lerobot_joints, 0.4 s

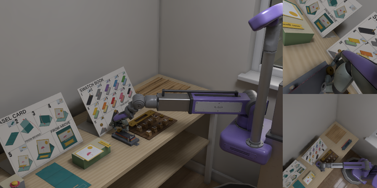R joints -40 93 151 -14 -59 23, 635 454 35, 0 -1 -100, 94 34 -1, 15, tips 17 24 104, 17 72 105, 6 36 86, -9 31 78, -18 32 70. Torso joints 500. Base. Camera -493 1775 1135, 53 -72 -45, -81 -59 0
{"j1.pos": -39.7, "j2.pos": 93.4, "j3.pos": 151.5, "j4.pos": -14.2, "j5.pos": -59.2, "j6.pos": 23.0, "grip.pos": 16, "thumb_x.pos": 17.3, "thumb_y.pos": 24.1, "thumb_z.pos": 104.0, "index_x.pos": 17.2, "index_y.pos": 71.6, "index_z.pos": 105.1, "middle_x.pos": 6.2, "middle_y.pos": 35.8, "middle_z.pos": 86.0, "ring_x.pos": -8.7, "ring_y.pos": 31.2, "ring_z.pos": 78.2, "little_x.pos": -18.3, "little_y.pos": 32.1, "little_z.pos": 70.0, "t1.pos": 500.0, "forward.pos": 0.0, "left.pos": 0.0, "turn_left.pos": 0.0}

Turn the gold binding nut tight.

{"j1.pos": -31.5, "j2.pos": 93.1, "j3.pos": 176.9, "j4.pos": 23.9, "j5.pos": -63.7, "j6.pos": -41.3, "grip.pos": 16, "thumb_x.pos": 17.2, "thumb_y.pos": 24.1, "thumb_z.pos": 104.0, "index_x.pos": 17.1, "index_y.pos": 71.4, "index_z.pos": 105.0, "middle_x.pos": 5.9, "middle_y.pos": 35.8, "middle_z.pos": 86.0, "ring_x.pos": -8.7, "ring_y.pos": 31.1, "ring_z.pos": 77.7, "little_x.pos": -18.1, "little_y.pos": 32.3, "little_z.pos": 70.5, "t1.pos": 500.0, "forward.pos": 0.2, "left.pos": -0.2, "turn_left.pos": 0.0}
